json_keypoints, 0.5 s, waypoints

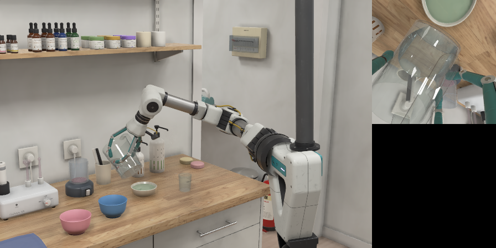R 537 -606 149, 45 -29 -84, 68 72 12, 88, tips 0 -93 198, 16 23 196, -20 24 197. Base. Camera 593 1285 730, -17 -96 -23, -98 17 1
{"arm": {"points": [482.3, -571.3, 250.0, 499.8, -645.1, 142.4, 573.5, -567.1, 155.1], "thumb": [0.0, -92.9, 198.4], "index": [15.8, 22.5, 196.4], "middle": [-20.0, 23.5, 197.3]}, "base": [0.0, 0.0, 0.000]}

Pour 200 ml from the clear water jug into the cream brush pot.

{"arm": {"points": [480.3, -569.5, 252.7, 502.5, -638.1, 146.1, 566.0, -570.9, 156.6], "thumb": [2.0, -41.7, 204.4], "index": [7.9, -19.2, 185.4], "middle": [-17.9, -13.9, 190.8]}, "base": [-0.1, -0.2, 0.000]}
